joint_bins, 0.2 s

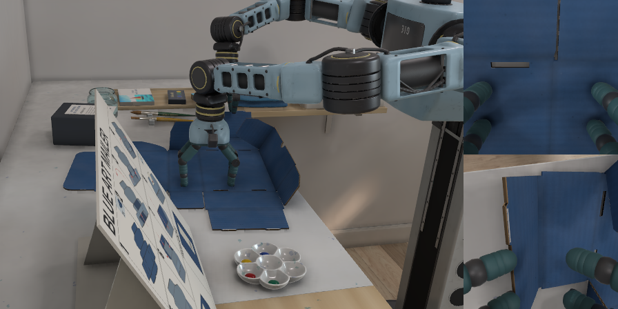R joints 98 53 -106 103 -77 69 135, 474 -184 62, 1 25 -97, -1 97 25, 33, tips 19 -24 108, 19 25 109, -19 25 109, -19 -24 108. L joints 85 23 -96 74 -93 81 52, 539 97 16, 1 1 -100, 100 0 1, 82, tips 19 50 132, 19 -49 131, -19 -53 131, -19 50 131. Torso joints 642. Base. Camera 623 1107 486, -12 -92 -38, -99 11 5

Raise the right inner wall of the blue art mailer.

129 126 128 129 126 130 131 74 128 128 128 128 128 128 128 128 128 128 128 128 128 128 128 128 128 128 128 155 129 123 129 128 138 129 128 137 129 128 122 128 128 128 128 128
